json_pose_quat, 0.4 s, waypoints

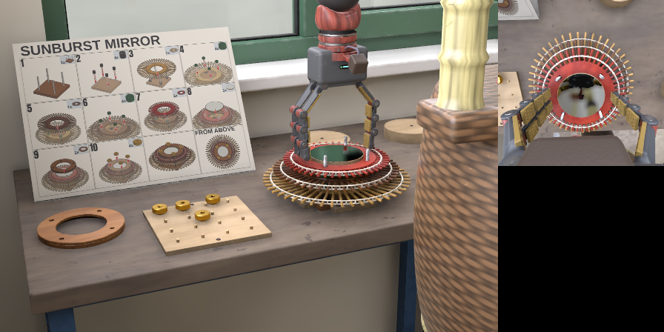R 454 139 86, 0 0 -100, 10 -100 0, 116. Camera -647 569 474, 92 -23 -33, -25 -97 -3
{"arm": {"position": [0.454, 0.139, 0.086], "rotation": [0.001, -0.999, -0.048, -0.001], "gripper": 0.116}}

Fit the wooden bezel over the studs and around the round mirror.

{"arm": {"position": [0.454, 0.145, 0.110], "rotation": [0.001, -0.999, -0.048, 0.000], "gripper": 0.079}}
